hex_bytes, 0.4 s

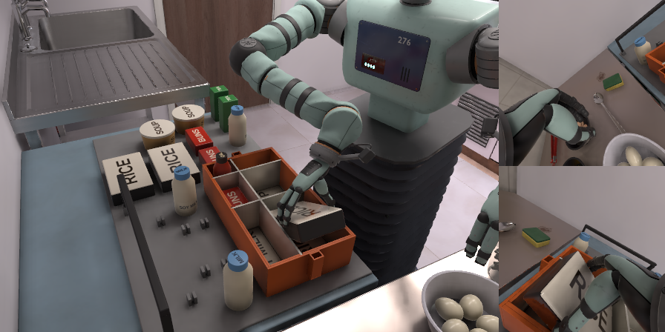R 122 541 572, 9 94 -33, -91 -6 -41, 81, tips 13 -18 99, 18 95 101, 3 94 103. L 319 399 363, 0 100 0, 71 0 71, 19, tips 13 -23 105, 18 -55 105, 3 -56 105. Base. Camera 649, 0 59 81, 100 0 0

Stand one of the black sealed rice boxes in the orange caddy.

7E97FF839800800800000800800800800800800800800800800800800800800800C22800800800800800800800800800800800800
